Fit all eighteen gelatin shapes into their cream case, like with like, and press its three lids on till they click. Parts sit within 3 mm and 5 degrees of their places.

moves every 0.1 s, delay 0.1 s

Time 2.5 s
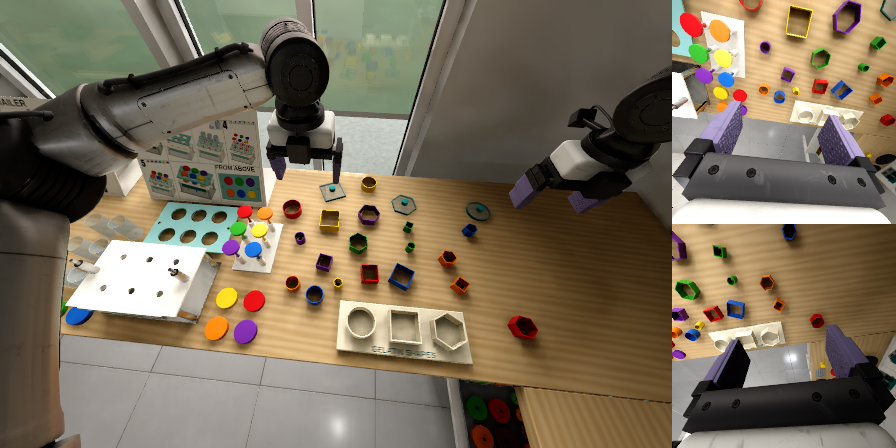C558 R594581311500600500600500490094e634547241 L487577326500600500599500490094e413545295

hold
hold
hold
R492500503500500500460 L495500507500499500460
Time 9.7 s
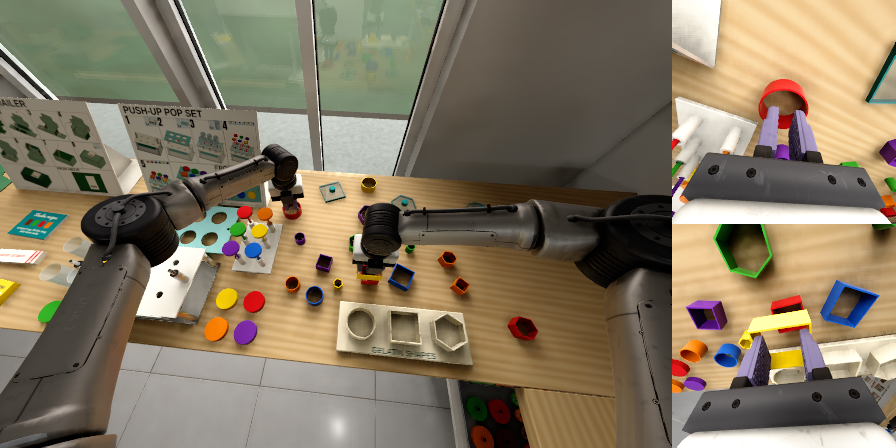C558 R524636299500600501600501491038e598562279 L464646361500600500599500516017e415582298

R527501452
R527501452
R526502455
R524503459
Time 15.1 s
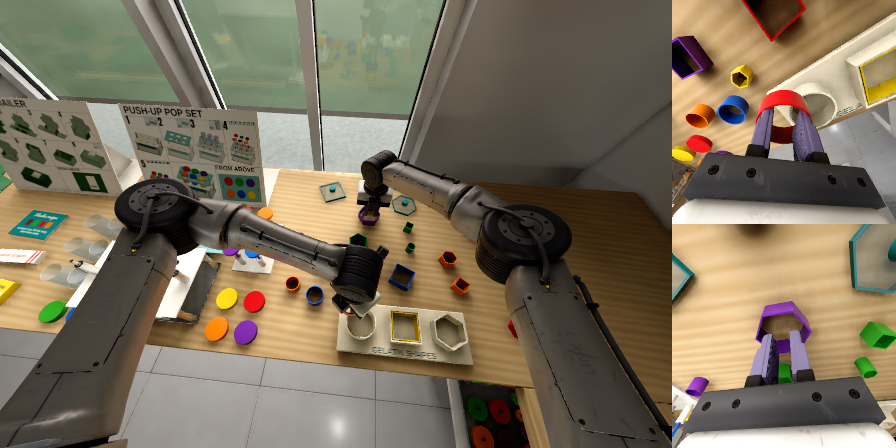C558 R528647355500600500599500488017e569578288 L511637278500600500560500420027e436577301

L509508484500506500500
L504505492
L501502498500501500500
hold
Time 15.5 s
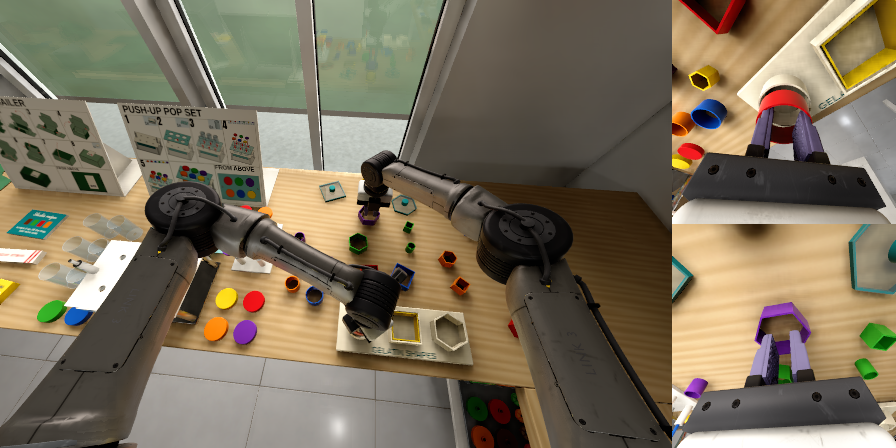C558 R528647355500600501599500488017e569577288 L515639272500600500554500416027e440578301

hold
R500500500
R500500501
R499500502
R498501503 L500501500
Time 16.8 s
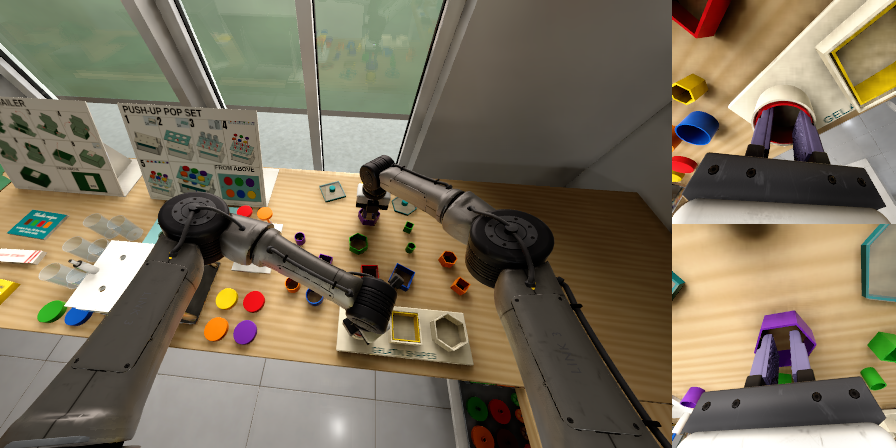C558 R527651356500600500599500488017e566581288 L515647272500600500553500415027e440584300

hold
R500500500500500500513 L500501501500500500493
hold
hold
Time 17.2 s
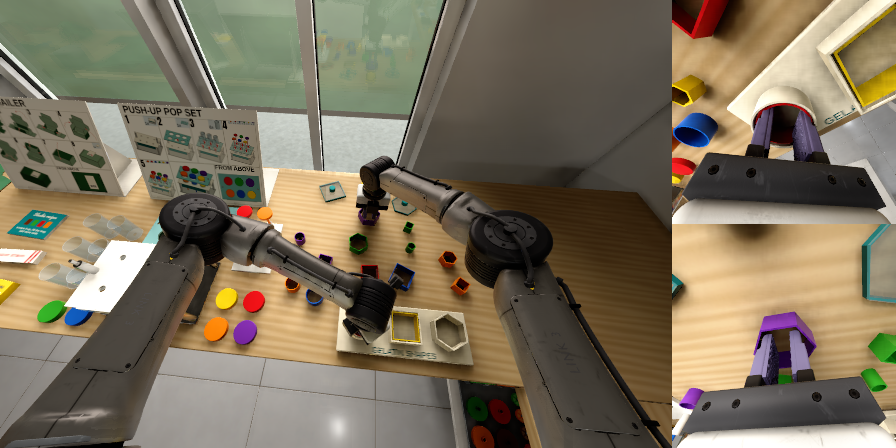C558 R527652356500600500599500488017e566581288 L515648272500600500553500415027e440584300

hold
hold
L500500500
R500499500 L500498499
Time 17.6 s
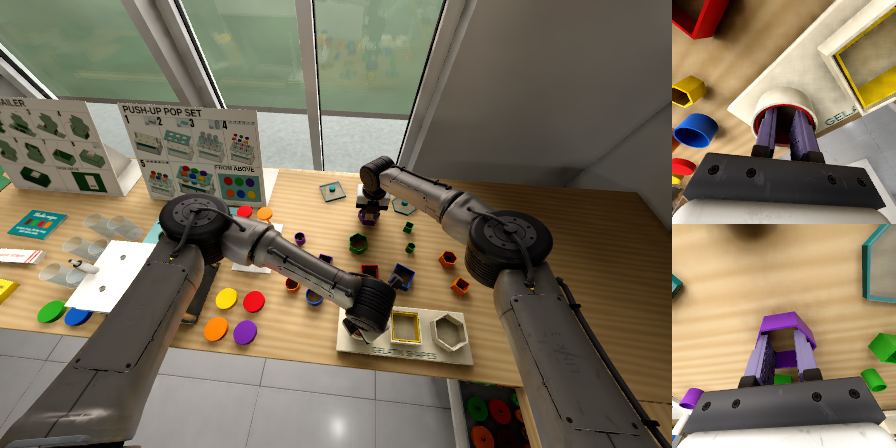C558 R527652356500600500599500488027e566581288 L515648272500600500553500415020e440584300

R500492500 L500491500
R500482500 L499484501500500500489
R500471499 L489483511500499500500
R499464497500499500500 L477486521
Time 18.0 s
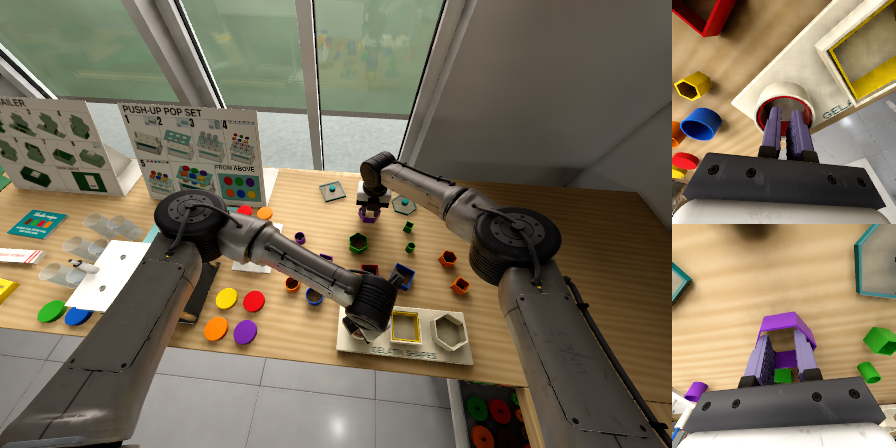C558 R527647356500600500599500488027e567579288 L515644273500600500553500415007e440582301

R495469489 L468492528500498500500
R492479480500499500500e517478498 L467497529500498500500
R494491478 L473500523499498500500
R496497482 L482500516
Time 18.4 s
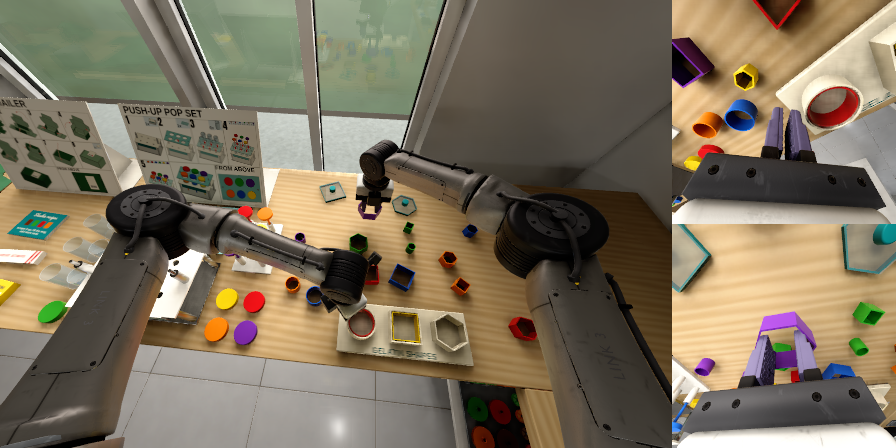C558 R525636350500600500599500489027e574571288 L502641284500600500556500417007e426579300

R498501490 L491500508500499500500
L497500503
hold
R500500500500499500500
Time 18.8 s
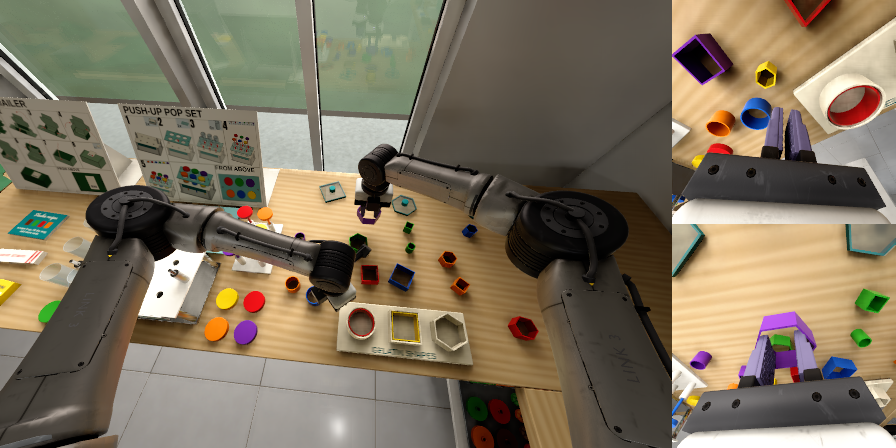C558 R525636347500600500599500489027e577569287 L499641287500600500557500418007e419578299

L500500500
hold
B500500499
B500500497
B500500494
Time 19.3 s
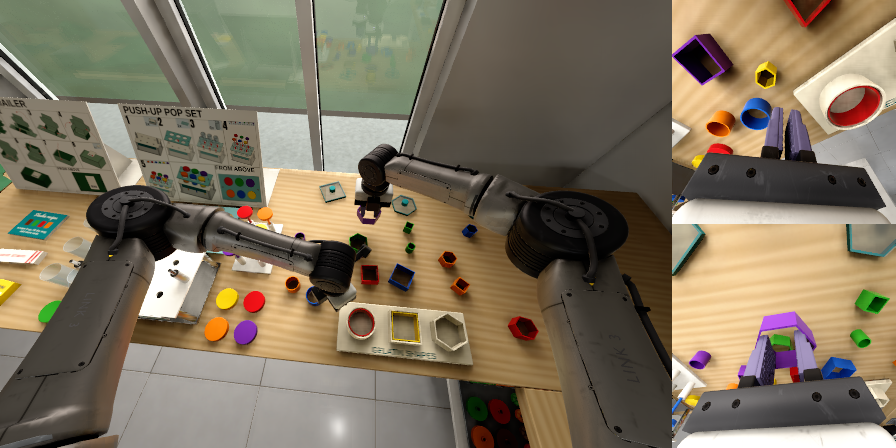C558 R525636347500600500600500490027e577569287 L499641287500600500557500418007e420578299

B500500491
B500500488
B500500486
B500500485
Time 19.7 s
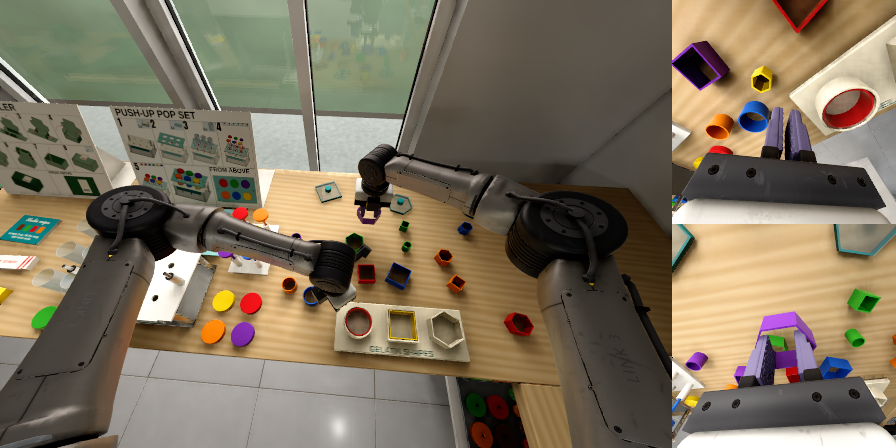C558 R525636347500600500600500490027e577569287 L499641287500600500557500418007e420578299

B500500484
B500500483
B500500483
B500500483
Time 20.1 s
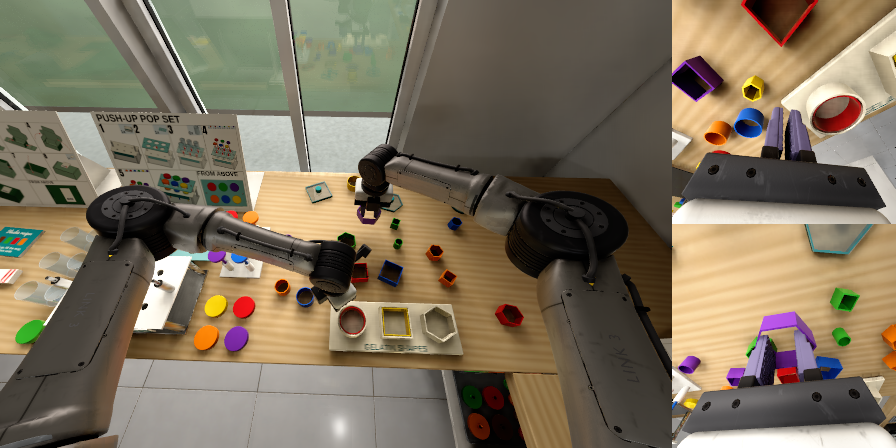C558 R525636347500600500600500490027e577569287 L499641287500600500557500418007e420578299

B500500483
B500500484
B500500486
B500500488
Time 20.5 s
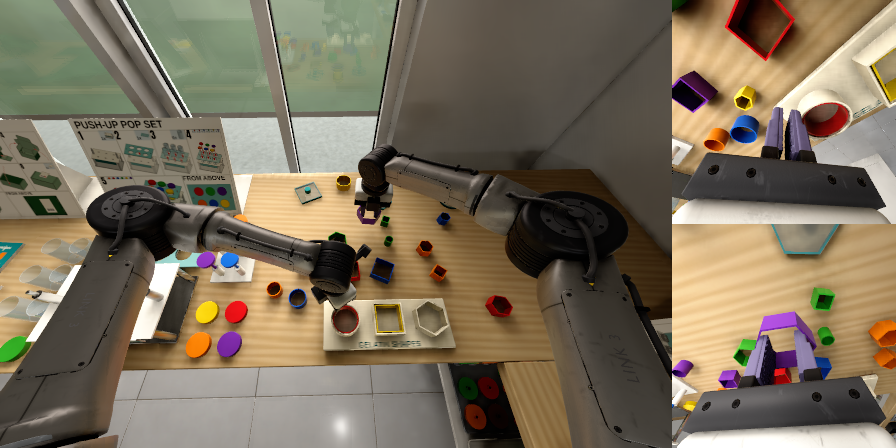C558 R525636347500600500600500490027e577569287 L499641287500600500557500418007e420578299

B500500490
B500500493
B500500495
hold
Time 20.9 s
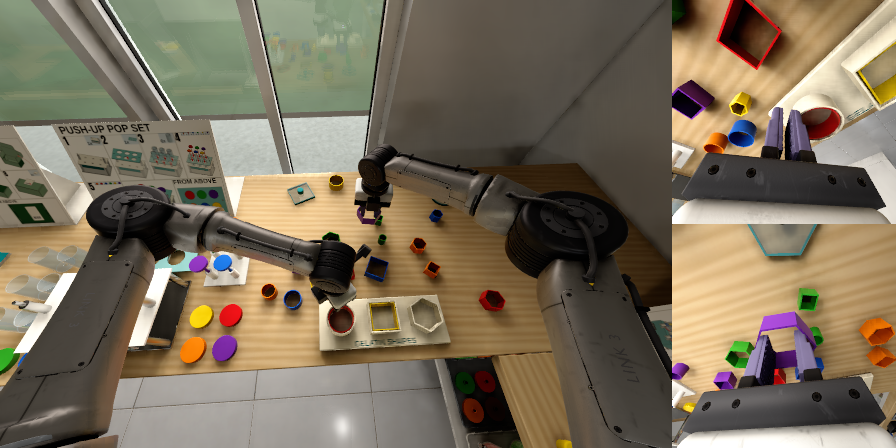C558 R525636347500600500600500490027e577569287 L499641287500600500557500418007e420578299

B500500498
B500500497
B500500494
R500500500 B500500491
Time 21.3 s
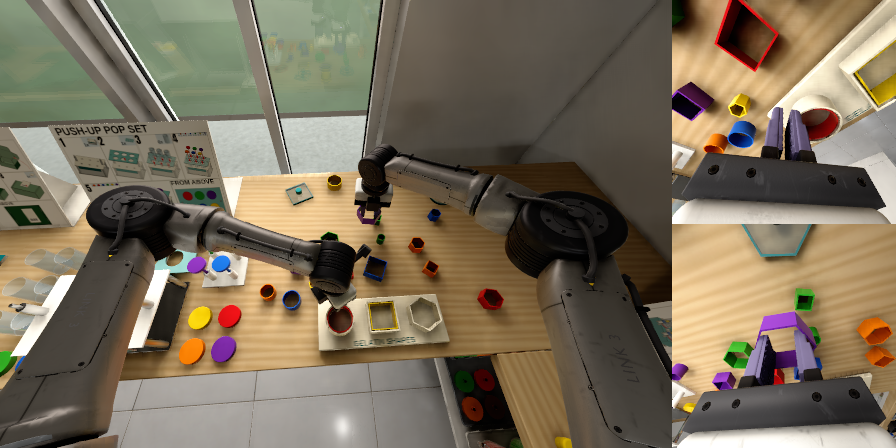C558 R525636347500600500600500490027e577569287 L499641287500600500557500418007e420578299

B500500488
B500500486
B500500484
B500500483
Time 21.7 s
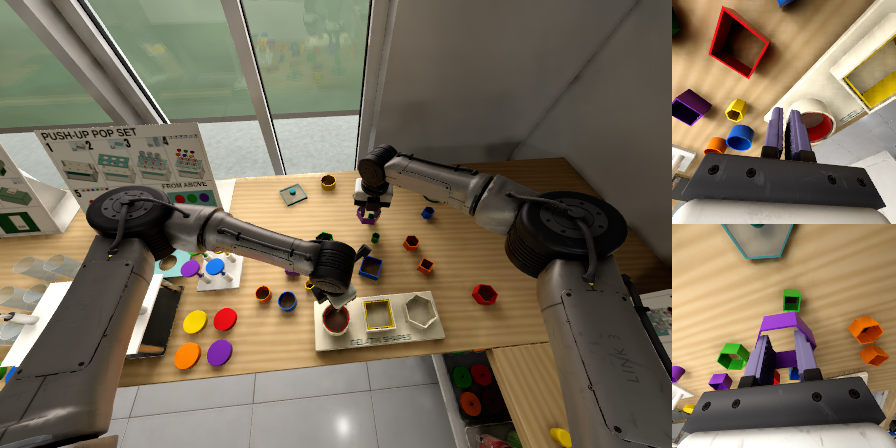C558 R525636347500600500600500490027e577569287 L499641287500600500557500418007e420578299

B500500483
B500500483
B500500483
B500500484
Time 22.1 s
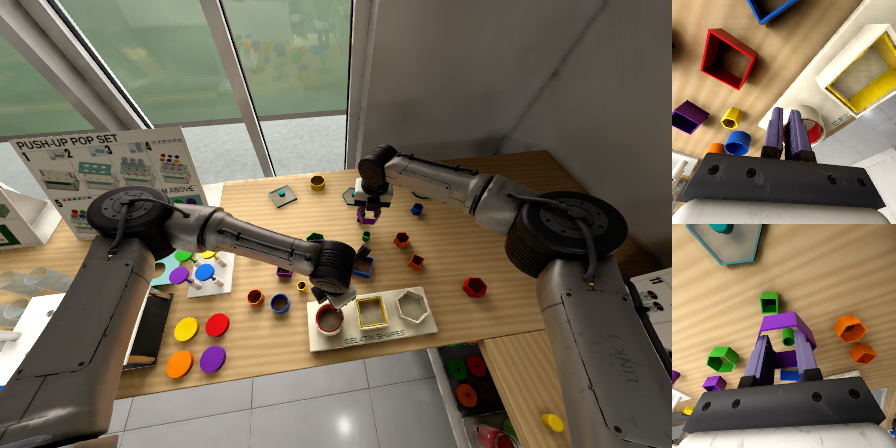C558 R525636347500600500600500490027e577569287 L499641287500600500557500418007e420578299

B500500485
B500500487
B500500489
B500500492
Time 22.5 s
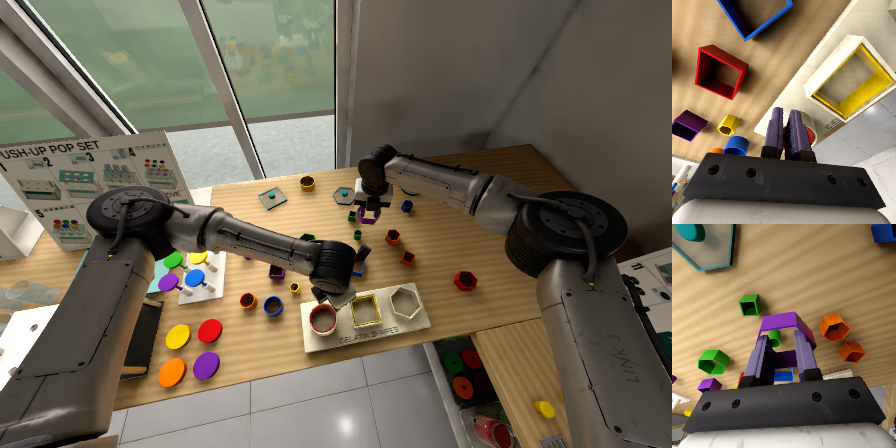C558 R525636347500600500600500490027e577569287 L499641287500600500557500418007e420578299

B500500495
B500500497
hold
B500500497
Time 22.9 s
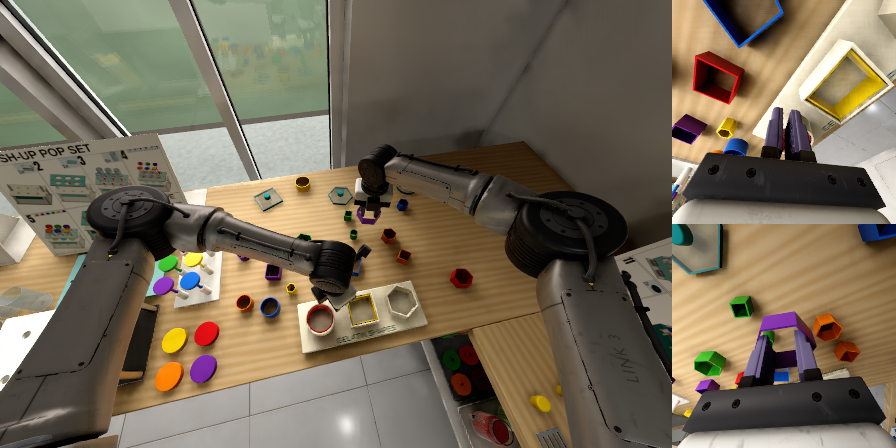C558 R525636347500600500600500490027e577569287 L499641287500600500557500418007e420578299

B500500494
B500500491
B500500489
B500500487
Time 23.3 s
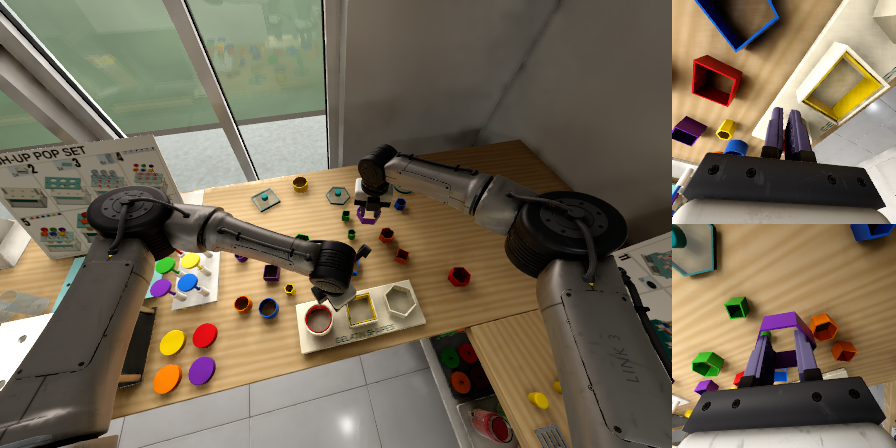C558 R525636347500600500600500490027e577569287 L499641287500600500557500418007e420578299

B500500485
B500500484
B500500483
B500500483
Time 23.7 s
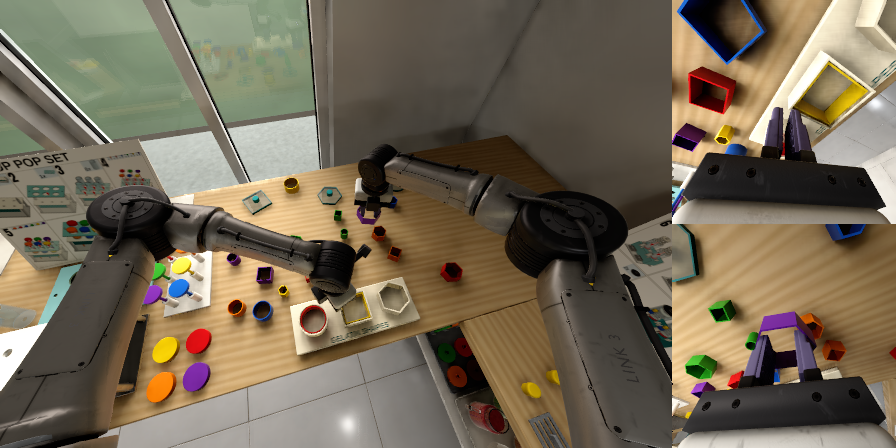C558 R525636347500600500600500490027e577569287 L499641287500600500557500418007e420578299

B500500483
B500500483
B500500484
B500500486
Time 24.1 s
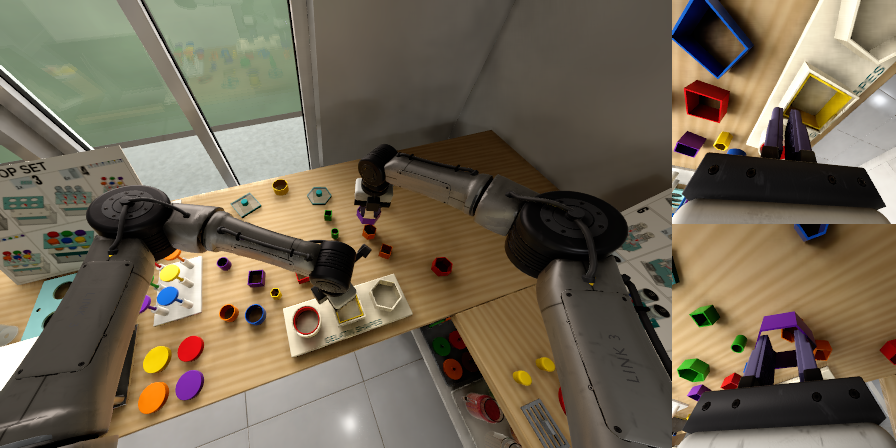C558 R525636347500600500600500490027e577569287 L499641287500600500557500418007e420578299

B500500488
B500500490
B500500492
B500500495
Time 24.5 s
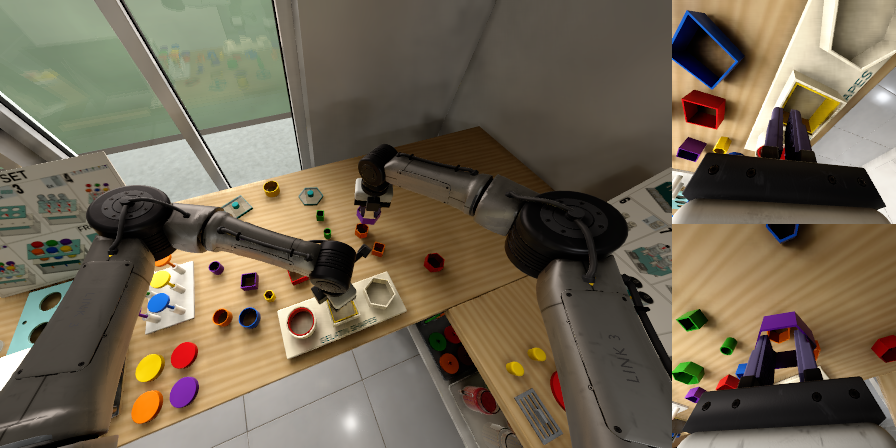C558 R525636347500600500600500490027e577569287 L499641287500600500557500418007e420578299

B500500497
B500500490
B500500474
B500500457
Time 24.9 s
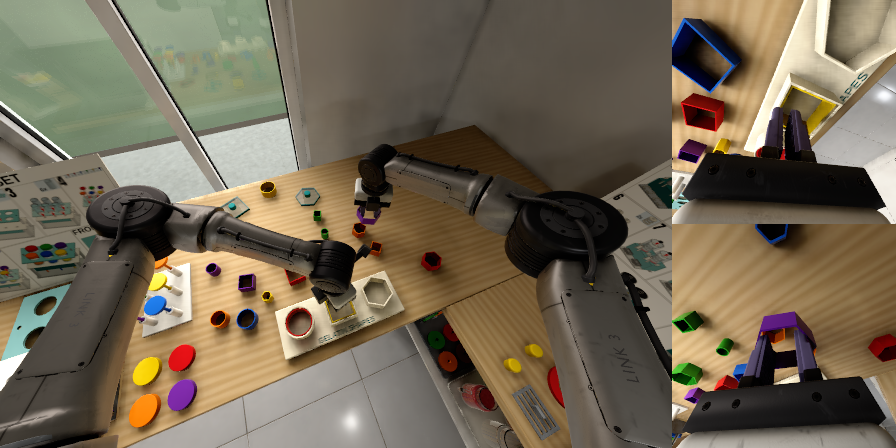C558 R524636346500600500600500490027e577569287 L499641287500600500557500418007e420578299

B500500447
B500500448
B500500460
B500500480
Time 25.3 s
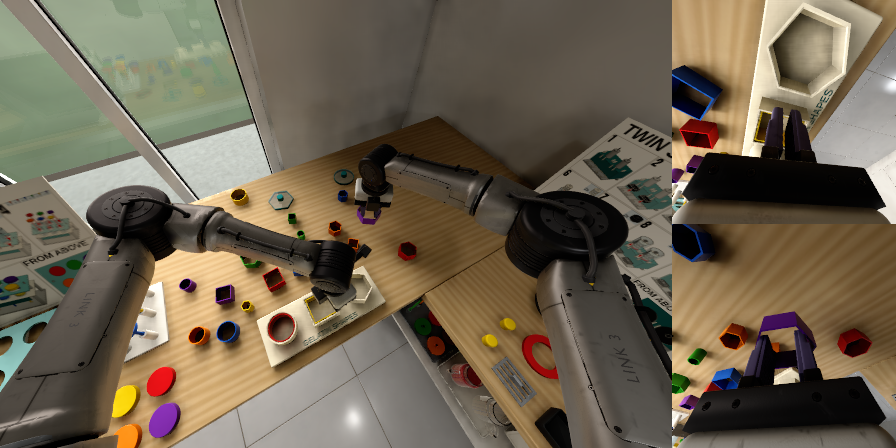C558 R525636347500600500600500490027e577569287 L499641287500600500557500418007e419578299

hold
hold
hold
hold
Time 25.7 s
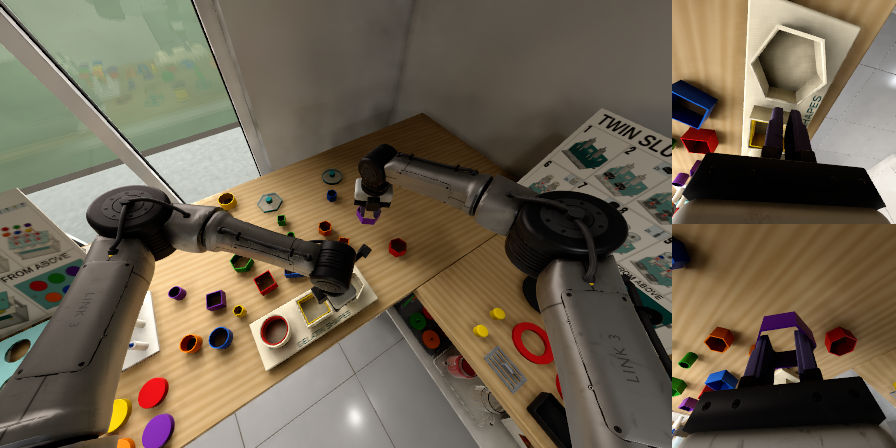C558 R524636347500600500600500490027e577569287 L499641287500600500557500418007e420578299

hold
hold
hold
R498500493 L494500506
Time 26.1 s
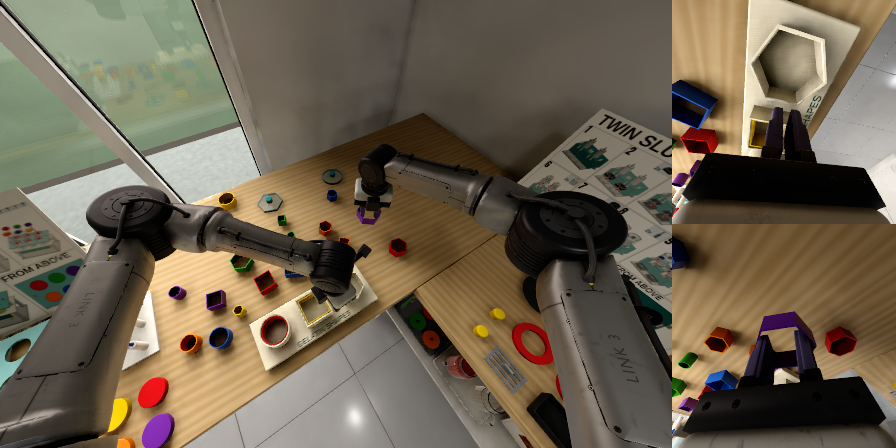C558 R525636347500600500600500490027e577569287 L499641287500600500557500418007e420578299

R496500485500499500500 L486500513500499500500
R492500475500498500500 L475500522500498500500
R489500467500498500500 L467500529500498500500
R487500460500498500500e513491496 L461500535500498500500
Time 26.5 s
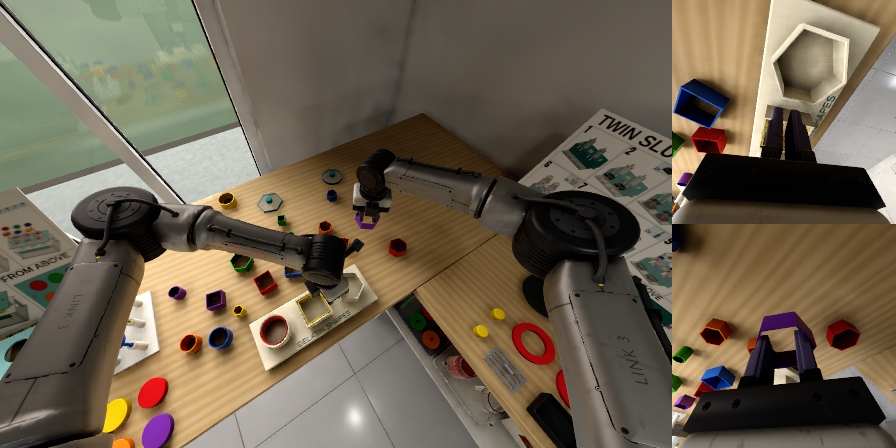C558 R523636341500600500600500492027e580568286 L493641292500600500558500418007e413578298

R486500455499498500500e513489495 L458500538500497500500
R486500452499497500500e510489496 L456500539500497500500
R486500450 L456500539500497501500
R485500451500498500500 L457500539501497501500
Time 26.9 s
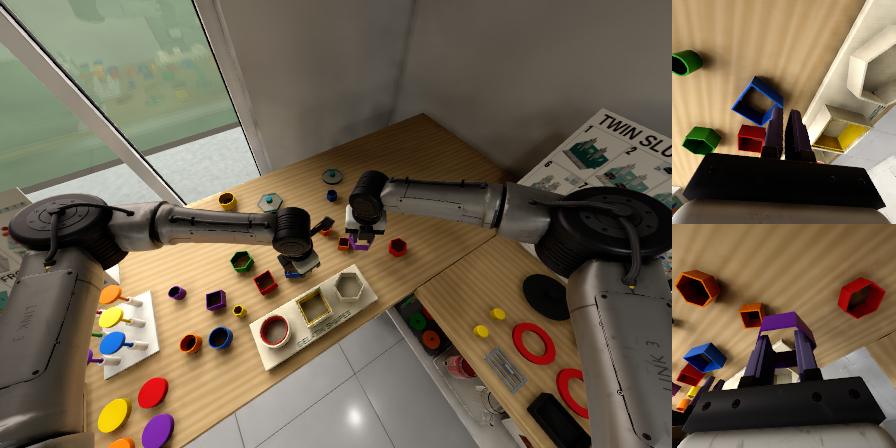C558 R516636320500600500600500496027e585563284 L474641309500600499561499421007e395575291

R485500452500497500500 L457500539501497500500e479496488
R486501456499497500500 L456500539500497500500e481494489
R488504462499498500500 L456500540500497500500
R492507473499498500500 L457500540500497500500
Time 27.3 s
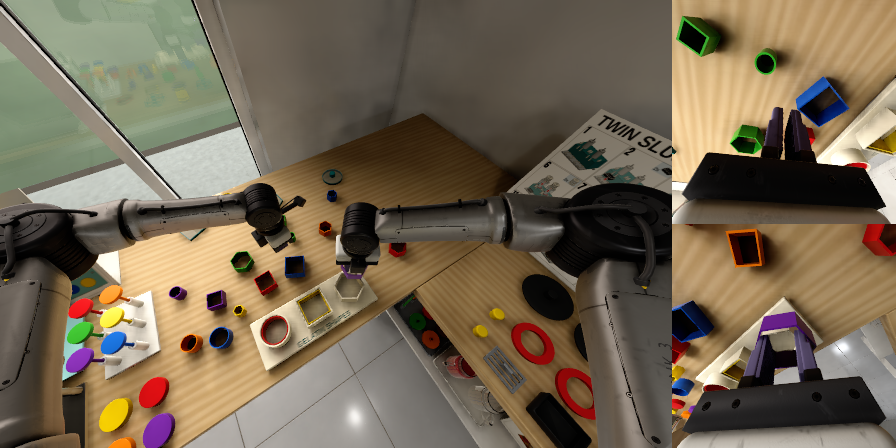C558 R510636301500600500600500499027e585562284 L456641326500600499564499423007e387574286

R495507483 L458499539501497500500
R498506493 L457500539501497500500
L457500539500497501500
L457500539500497501500e504500503
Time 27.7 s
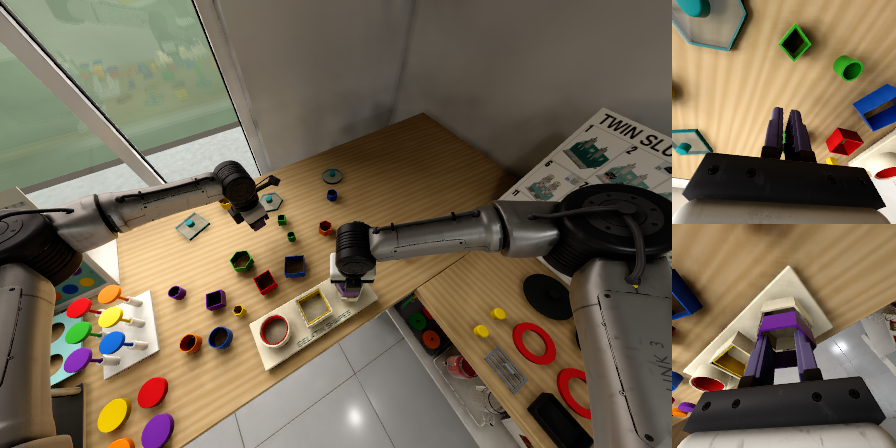C558 R509638295500600500600500500027e584563285 L440641340501600500567499426007e384574284

L458500539501497500500e506499504
L457500539501497500500
L458501538500497501500
L461505536500497501500
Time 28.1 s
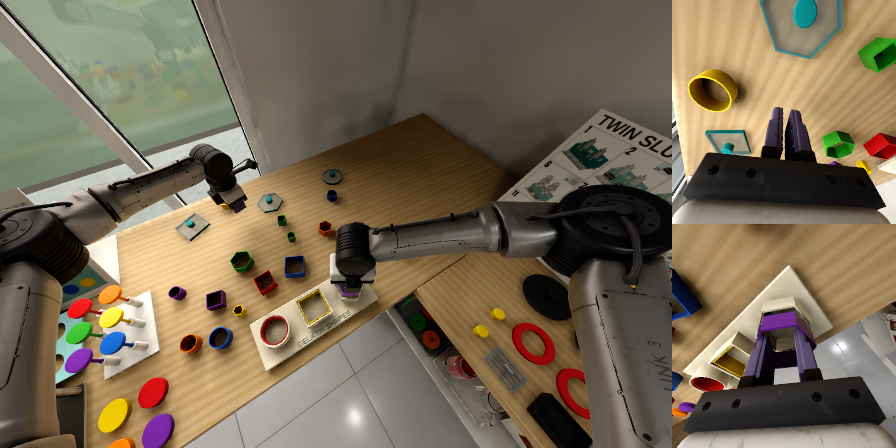C558 R509639295500600500600500500027e584563285 L422641357500600500570499429007e387575286

L467509533
L477514522501498500500
L488515512
L495511504
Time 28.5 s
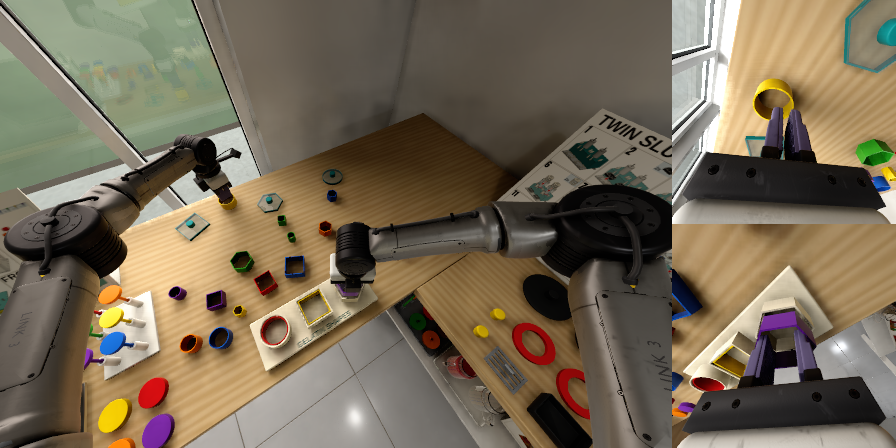C557 R509639295500600500600500500027e584563285 L408644370501600499573499431007e397580291

hold
hold
L499500502
L498501503
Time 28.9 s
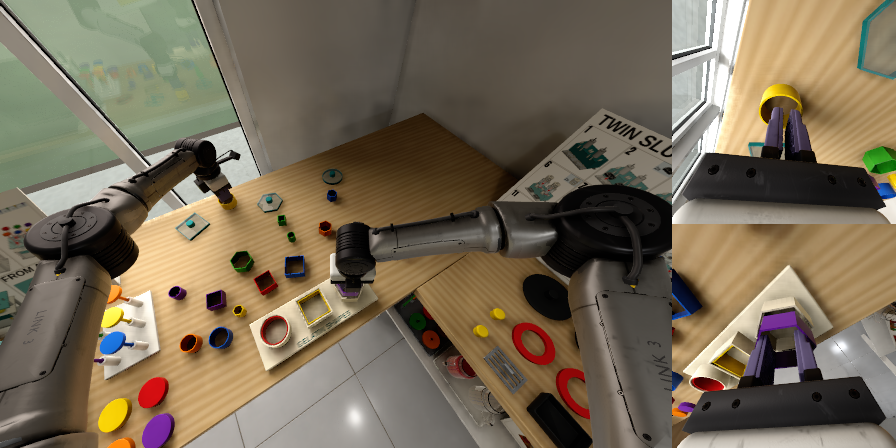C558 R509639295500600500600500500027e584563285 L407647371500600500573500432007e399582292

R500503500 L499503503
R500506500 L500505502
R500511499500499500500 L501507500
R500515500 L500508500
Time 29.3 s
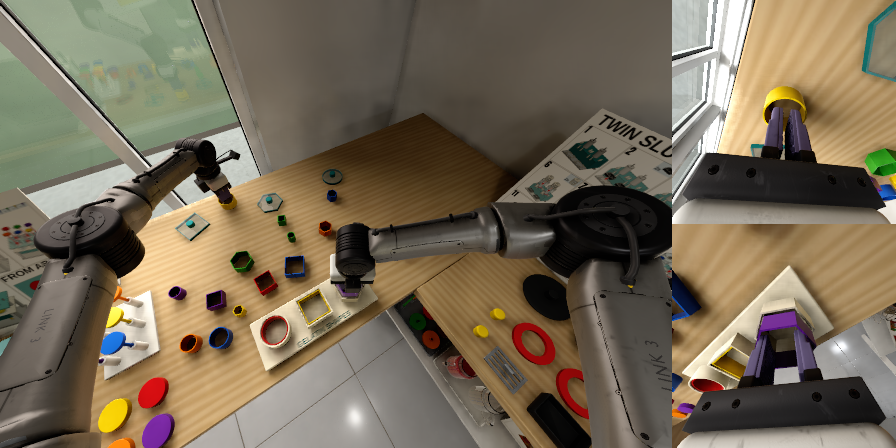C558 R509640295500600500600500500027e584564285 L406648372500600500573500432007e401583292

R500517500 L500508500
R500516500e496508502 L500507500
R500512500e496503501 L500505500
R499506500e497501501 L500503500
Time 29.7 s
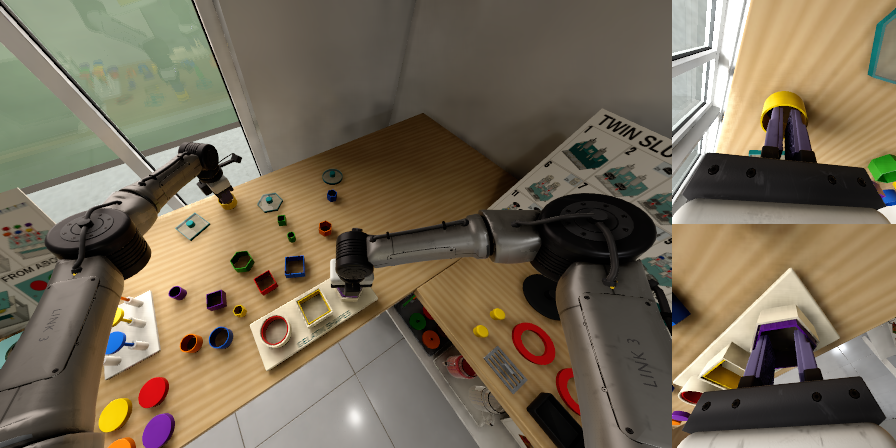C558 R509647295500600500600500501027e583569285 L406652372500600500573500432007e402586293

Re500502500
hold
hold
R501500500500500500493 L500500500500500500512
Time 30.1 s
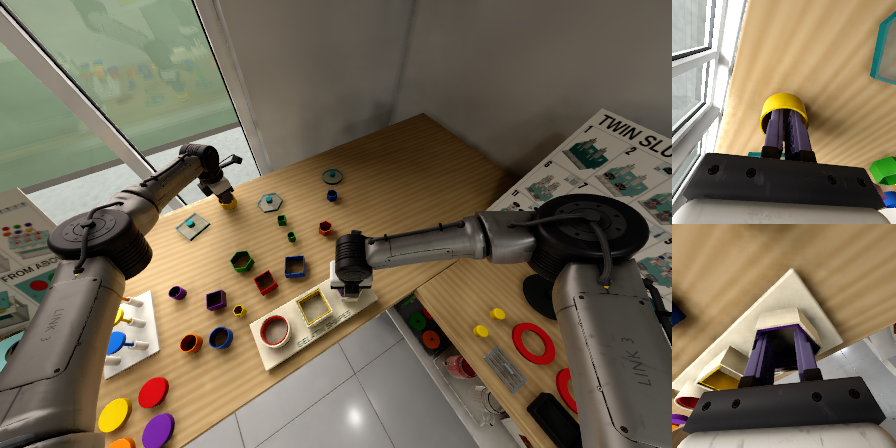C558 R508648295500600500600500501027e582568286 L406652372500600500573500432007e402586293

hold
R500500500
hold
hold
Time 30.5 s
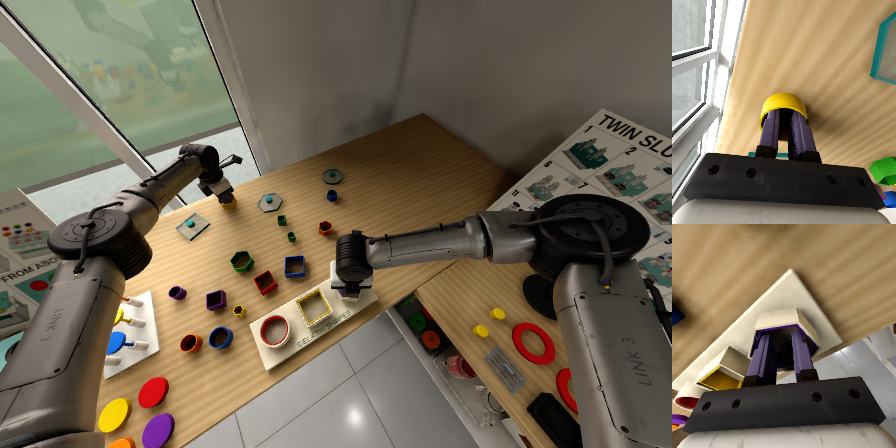C558 R509648295500600500600500501020e582568286 L406652372500600500573500432016e402586293

hold
R500498500 L500499500
R500491500 L500491500
R500484502500499500489 L501481500
R499483514500493500500 L504470497500501500500
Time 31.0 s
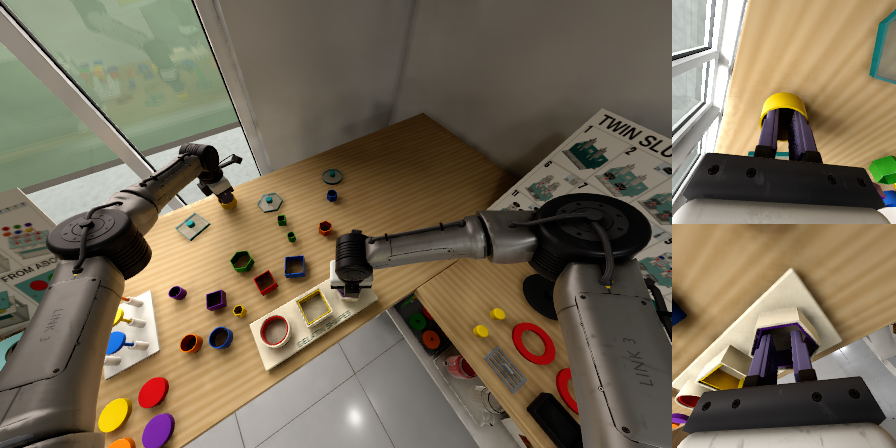C558 R509647295500600500600500501020e583568285 L406651372500600500573500432016e402585293

R498487527500487500500 L509463492500502500500e478473492
R497493537500484500500 L520470481500504500500
R497497543500483500500 L531481470500506500500
R498500544500482500500 L539493462499507500500
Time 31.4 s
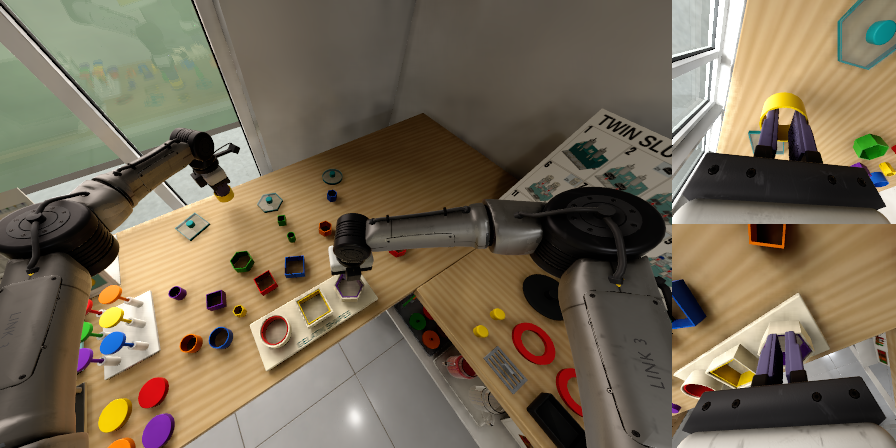C557 R508641304500600500599500517008e582565286 L410638368500600500571500429016e393576289

R498500543501482500500e485505504 L541498461499507500500
R498501539501482500500 L541500461499507500500
R498501534501482500500 L540500462500507499500
R499503524500485500500 L540501462500508499500
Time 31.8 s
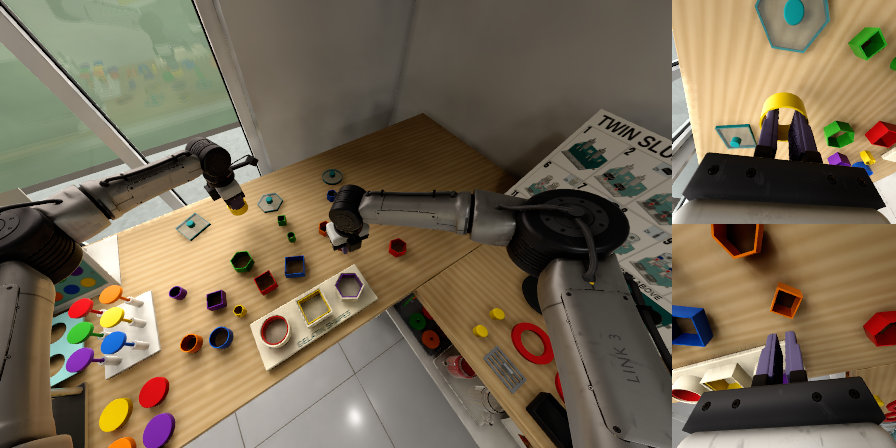C558 R507642322500600500591500541008e576568287 L427636352499600500563501423016e384573284

R499504515500488500500 L541501461499508500500
R500503508501493500500e497503501 L541501461499507500500e503497502
Re498499500 L541501462499507499500e506495505
L540501462500508499500e507498505
